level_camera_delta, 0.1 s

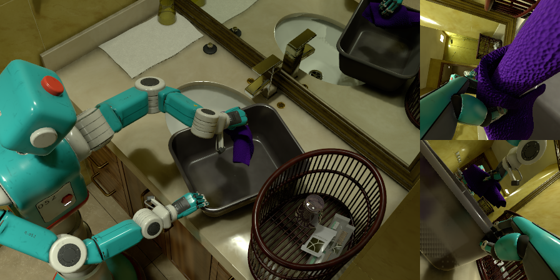R 10 1141 576, 54 76 36, 65 -65 40, 0, tips 10 28 81, 14 37 82, 2 38 83, -8 42 80, -18 54 72. L 116 1042 759, 12 88 45, -93 26 -27, 11, tips 13 -16 83, 15 -38 83, 4 -34 85, -9 -29 80, -18 -30 72. Camera 2050, 3 83 56, 100 -4 0

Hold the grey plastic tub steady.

R500500500500500500499t502512494i500495498m501494497r500499500l500500500 L511549487497503499490t499481494i499510496m499508496r500500500l500500500
